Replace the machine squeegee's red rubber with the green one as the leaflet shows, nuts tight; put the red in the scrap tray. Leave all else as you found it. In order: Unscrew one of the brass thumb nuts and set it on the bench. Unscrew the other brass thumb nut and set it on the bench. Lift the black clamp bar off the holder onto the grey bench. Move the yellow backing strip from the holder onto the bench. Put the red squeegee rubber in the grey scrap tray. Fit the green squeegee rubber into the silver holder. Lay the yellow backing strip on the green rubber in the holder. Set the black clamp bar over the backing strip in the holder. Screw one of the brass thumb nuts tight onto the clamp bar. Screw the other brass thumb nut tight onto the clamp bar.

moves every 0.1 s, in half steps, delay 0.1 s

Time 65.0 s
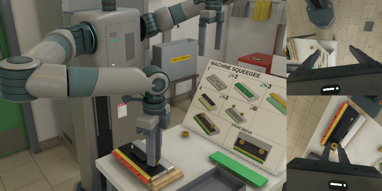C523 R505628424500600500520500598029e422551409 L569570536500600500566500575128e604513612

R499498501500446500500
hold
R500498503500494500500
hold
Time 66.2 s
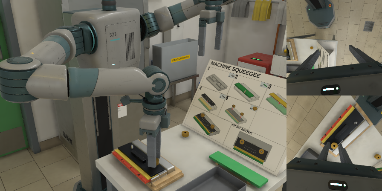C523 R505628424500600500550500587038e422551409 L569570536500600500566500575128e604513612

R500498503500642500500
R500498503500642500500e504502499
R500498503500642500500
R499498501500642500500
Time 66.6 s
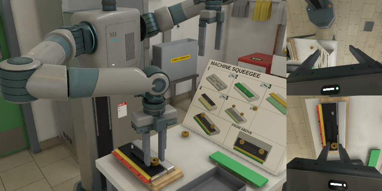C523 R505628424500600500597500524038e422551409 L569570536500600500566500575128e604514612

R497498503500642500500
R497498503499642499500e503502500
R499498501499642499500
R499498501499642499500
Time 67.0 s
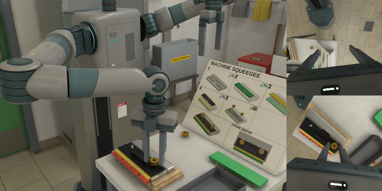C523 R505628424500600500584500446038e421552409 L569570536500600500566500575128e604514612

R499498501500642500500
R499498501500642500500e504498499
R501498501500642500500
R501498501500644500500
